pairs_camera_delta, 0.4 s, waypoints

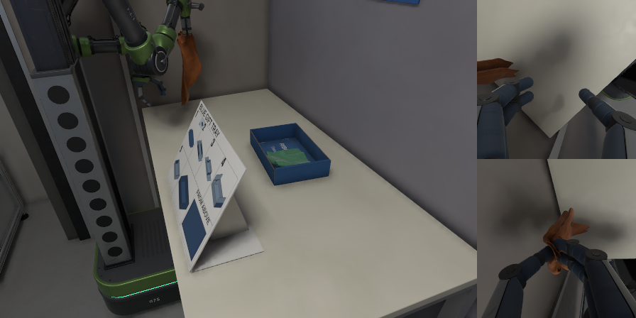R -233 -579 1407, -2 59 81, 14 80 -58, 0, tips 0 -11 146, 12 5 147, -12 5 148. L -384 -283 1440, 38 69 61, -57 69 -43, 66, tips 0 42 146, 12 -41 146, -12 -41 147. Base. Camera 625, -4 -85 -53

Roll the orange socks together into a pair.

R: position x=+4 y=+3 z=+2 thumb thumb_x=+0 thumb_y=+20 thumb_z=-10 index index_x=+0 index_y=-13 index_z=-6 middle middle_x=+0 middle_y=-16 middle_z=-8 | L: position x=+0 y=+0 z=+0 rotation rx=+0.1 ry=+0.0 rz=+0.0 grip=+1 thumb thumb_x=+0 thumb_y=+0 thumb_z=+0 index index_x=+0 index_y=+0 index_z=+0 middle middle_x=+0 middle_y=+0 middle_z=+0 | base forward=+0 left=+0 turn_left=+0.0
